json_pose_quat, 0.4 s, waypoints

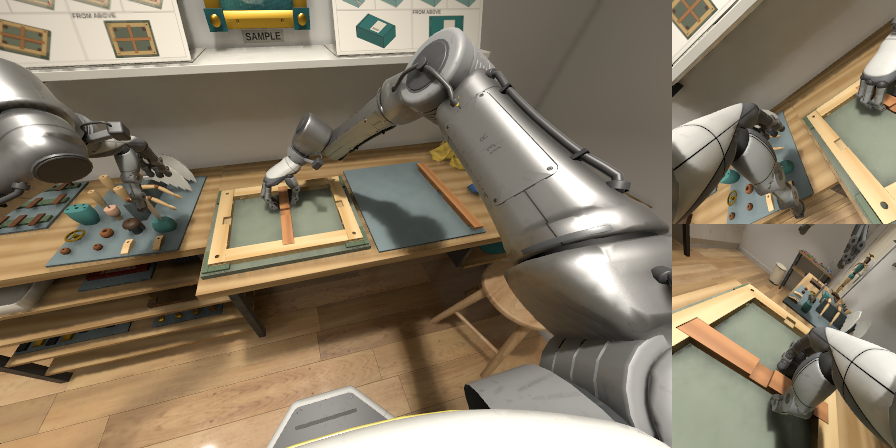R 688 19 40, -3 1 -100, -1 100 1, 39, tips 14 23 134, 25 78 136, 6 78 135, -11 79 132. L 614 279 200, 0 0 -100, -100 0 0, 104, tips 9 10 133, 25 -112 135, 6 -113 135, -11 -113 131. Base. Head -13 46. Camera 135 -17 499, 67 -16 -72, -23 -97 0
{"right": {"position": [0.688, 0.019, 0.040], "rotation": [0.015, 0.005, -1.000, -0.003], "gripper": 0.039, "thumb": [0.014, 0.023, 0.134], "index": [0.025, 0.078, 0.136], "middle": [0.006, 0.078, 0.135], "ring": [-0.011, 0.079, 0.132]}, "left": {"position": [0.614, 0.279, 0.200], "rotation": [0.001, 0.707, -0.707, -0.001], "gripper": 0.104, "thumb": [0.009, 0.010, 0.133], "index": [0.025, -0.112, 0.135], "middle": [0.006, -0.113, 0.135], "ring": [-0.011, -0.113, 0.131]}, "base": [0.000, 0.000, 0.000], "head": [-0.230, 0.800]}

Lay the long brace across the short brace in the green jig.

{"right": {"position": [0.684, -0.006, 0.071], "rotation": [0.015, 0.075, -0.997, -0.002], "gripper": 0.040, "middle": [0.007, 0.079, 0.135]}, "left": {"rotation": [0.000, 0.707, -0.707, -0.001]}, "base": [0.000, -0.001, 0.000]}
